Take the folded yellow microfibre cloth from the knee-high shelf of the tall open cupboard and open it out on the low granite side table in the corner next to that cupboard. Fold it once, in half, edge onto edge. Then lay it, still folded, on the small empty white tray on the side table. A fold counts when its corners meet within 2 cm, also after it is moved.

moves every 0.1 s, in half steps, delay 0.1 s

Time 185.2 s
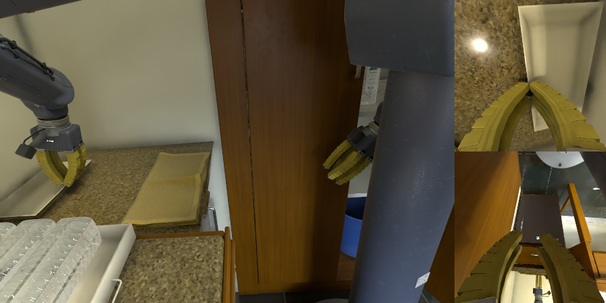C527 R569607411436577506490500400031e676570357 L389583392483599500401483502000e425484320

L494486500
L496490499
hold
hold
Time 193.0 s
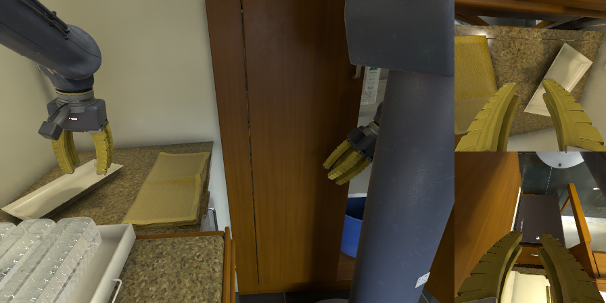C527 R569607411436577506490500400031e676570357 L420564373481598503403482483050e433457300

L534486482502462489500
L534486482502462489500e508490487
L532486483501462489504
L532486483501462489500
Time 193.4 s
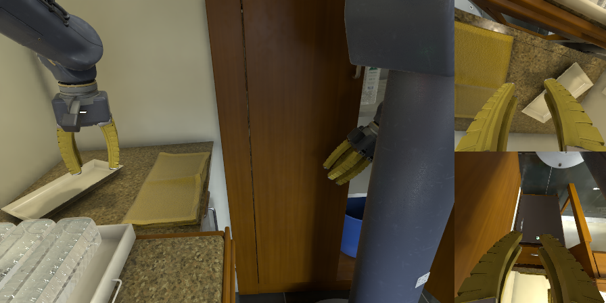C527 R569607411436577506490500400031e676570358 L427561369488599501410490457055e434454297

L532488483501462489500
L532488481502462489500
L532488481502460489504
L532490481503460490500
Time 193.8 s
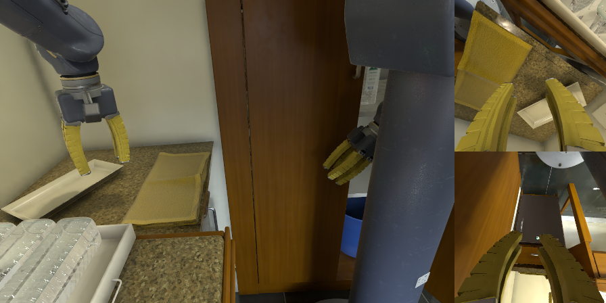C527 R569607411436577506490500400031e676570358 L433559366495600500425496434060e437449295

L532492481506462492500
L529496480506462494500
L526500478506462494504
L526502478507462496500e518484477
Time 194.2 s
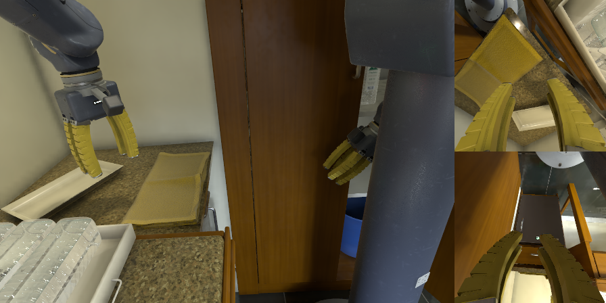C527 R569607411436576506490500400031e676570358 L440557362500600503446503416065e440444292

L526500478508462497500e521486474
L526500478508462497500
L526502478507460496503
L526502478507462496500
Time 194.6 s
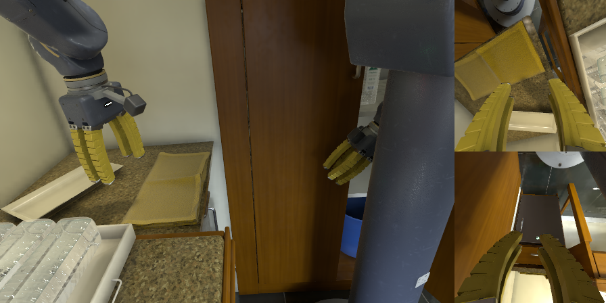C527 R569607411436576506490500400031e676570358 L445558357501600508471508405069e444441287

L525500479507464496500
L520500485506472494500
L513500489504480492500
L507500496502490493500
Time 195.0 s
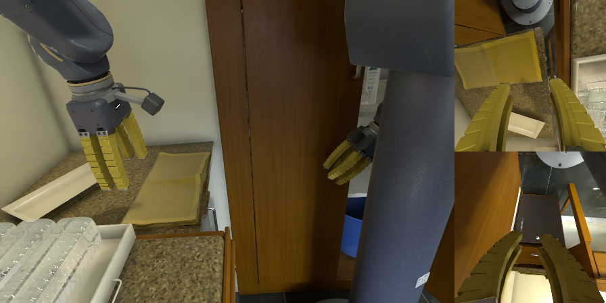C527 R569607411436576506490500400031e676570358 L450558354502599513495514401070e447439284

hold
L500500500
hold
L502504499500500500480
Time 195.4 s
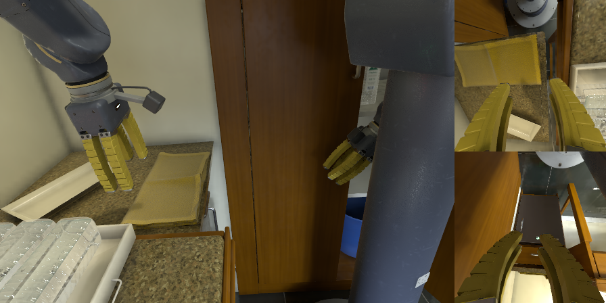C527 R569607411436577506490500400031e676570358 L450558353504599514498514401070e447438284

L513520500499498503500
L527540499e484540503
L540556499500498500500
L544564498501498497500
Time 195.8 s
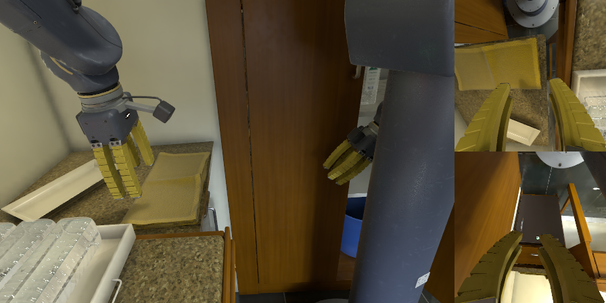C527 R569607411436576506490500400031e676570358 L455565353503599514499514401066e444445285

L539572497501498502500
L529574499500498506500
L516572499
L506566500499500503500
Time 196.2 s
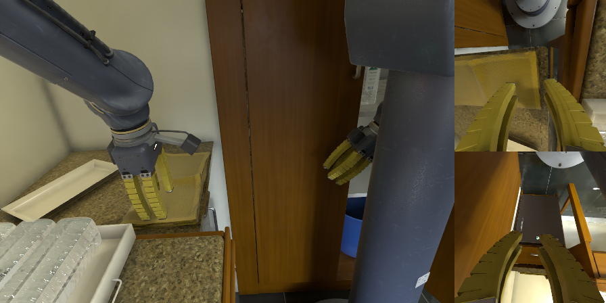C527 R569607411436576506490500400031e676570358 L461580353501599514500514401051e438458291

L500552500
L500534500500500500491
L501516502
L499506504500500500482
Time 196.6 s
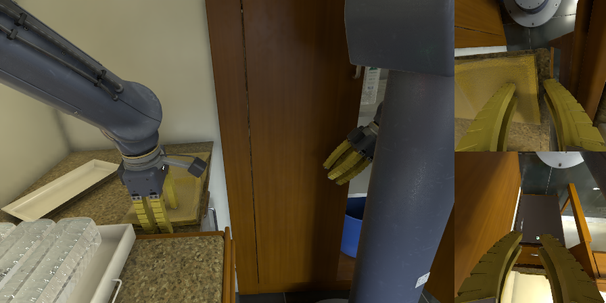C527 R569607411436576506490500400031e676570358 L461588353500599514500514401051e435464295

L499504509
L499504511500500500473
L501504515
L499504517503500501465
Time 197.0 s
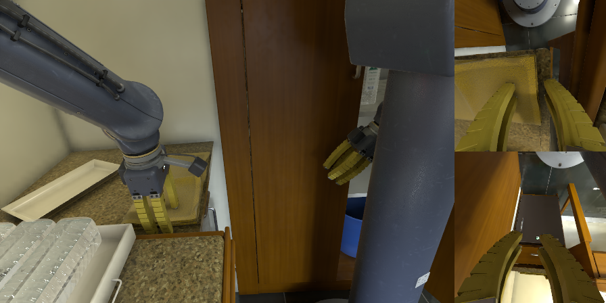C527 R569607411436576506490500400031e676570358 L461588354500599512500512401046e434465296

L499504515
L500502513502500499490
L499500511502500499490
L499500511502500499491
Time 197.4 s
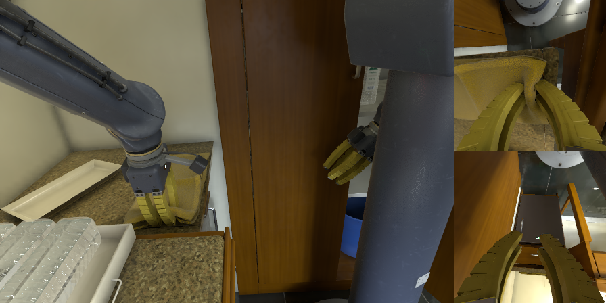C527 R569607411436577506490500400031e676570357 L461588357500599514500514401018e433466297

L499500511500500500491
L501500510500500500490
L501500508500500500490
L499502504500500500490
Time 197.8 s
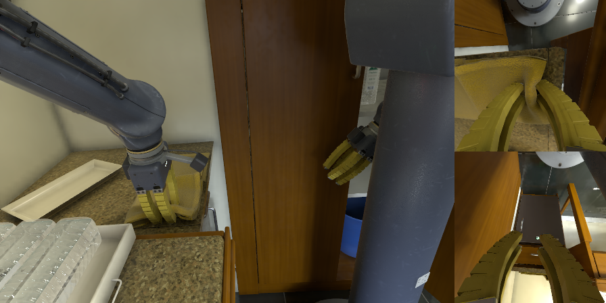C527 R569607411436577506490500400031e676570358 L461588359500599514500514401012e433467298

L499502503500500500494
L501500502500500500491
L500500500500500500495
hold
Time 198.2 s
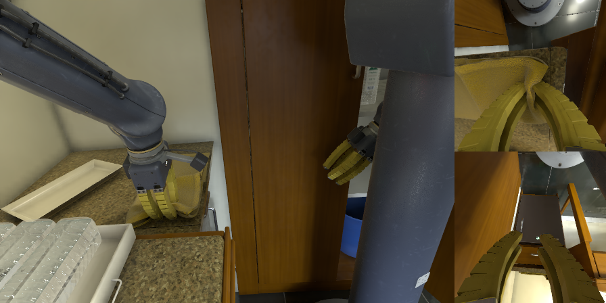C527 R569607411436576506490500400031e676570358 L461588359500599514500514401006e432467298

hold
L500500500500500500495
hold
hold
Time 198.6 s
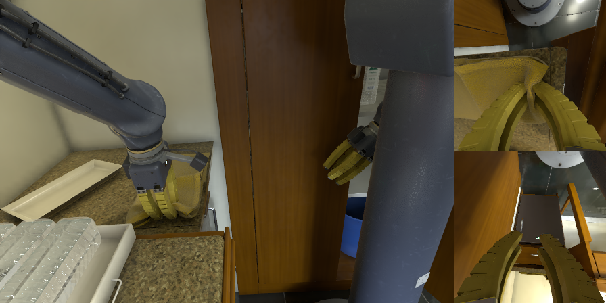C527 R569607411436577506490500400031e676570358 L461588359500599514500514401005e433467298

L499484504
L499468509
L497456516498502501490
L496454518494502500500
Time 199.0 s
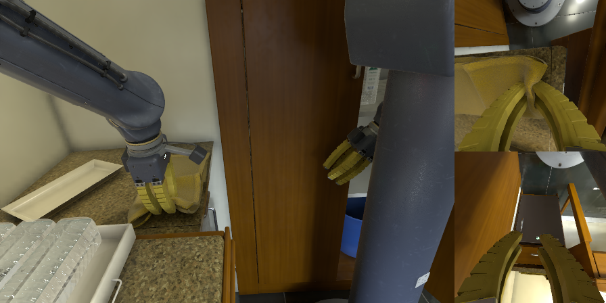C527 R569607411436577506490500400031e676570358 L461583361500599514499514401004e434464296

L491450524489504499500
L490446527484506497500e497502503
L490450527482506498500
L493458523485504499500
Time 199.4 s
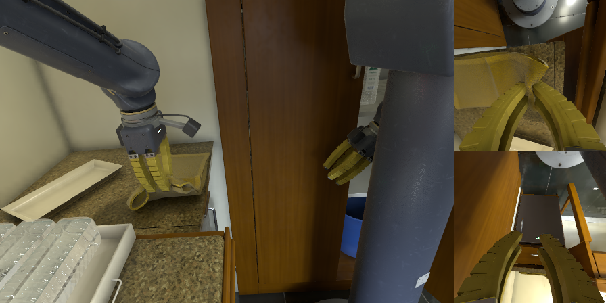C527 R569607411436577506490500400031e676570357 L459572366502600504496504400003e434464297

L496476514489502499500
hold
hold
L500500500
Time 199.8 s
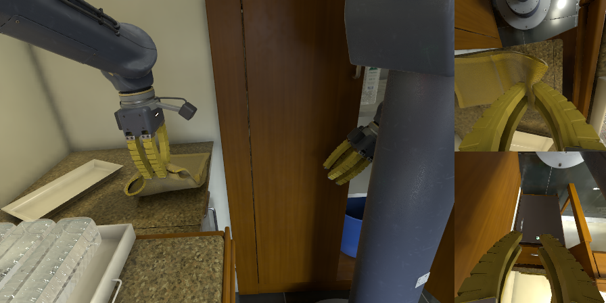C527 R569607411436577506490500400031e676570357 L458569368502600499495499400003e433465299

hold
L499498503
L495486516499502498500
L491472535499504496500
L486458551499506498500
L482454559501506502500
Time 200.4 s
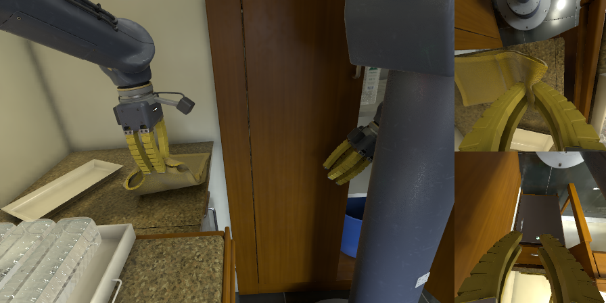C527 R569607411436577506490500400031e676570358 L457565372503600499493499400003e431466301

L479450562502506506500
L477450563502508506500
L473446564501510504500
L469444563501510502500
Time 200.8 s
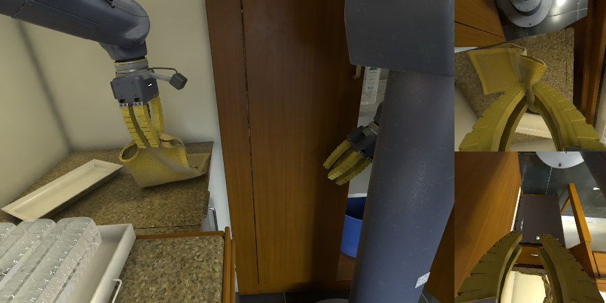C527 R569607411436577506490500400031e676570357 L452554385500600500488500401003e428470307

L462438563501512502500
L459432565500514500500
L453428567500516500500
L451426567500516500500
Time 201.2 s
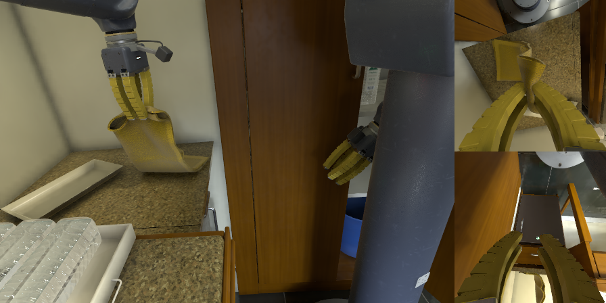C527 R569607411436577506490500400031e676570357 L444541398500600500479500402003e425473316

L449428568500516500500
L449430568501516502500
L447436569501516502500e487504568
L449440568501516502500
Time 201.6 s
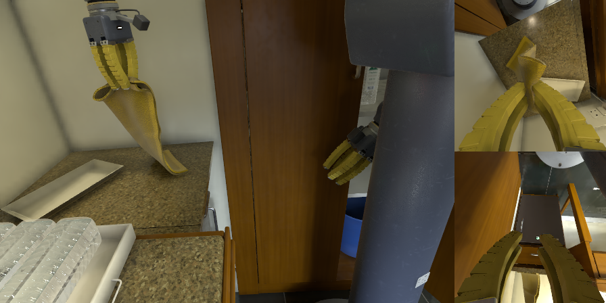C527 R569607411436577506490500400031e676570357 L434526412500600500468500405003e422475328

L449448568501514502500
L452456565500514500500
L453462562500512500500
L457464559501512502500
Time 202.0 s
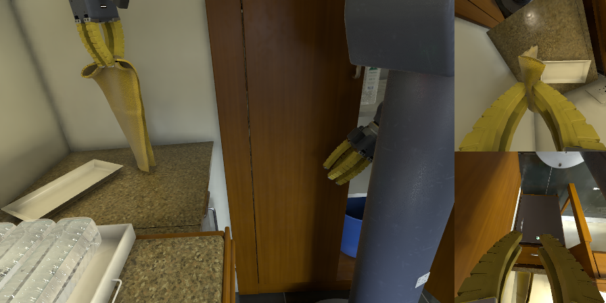C527 R569607411436577506490500400031e676570357 L423516425501600500459500409003e421475343

L464472548499510503500
L472478537499508503500
L484488522501504502500
hold
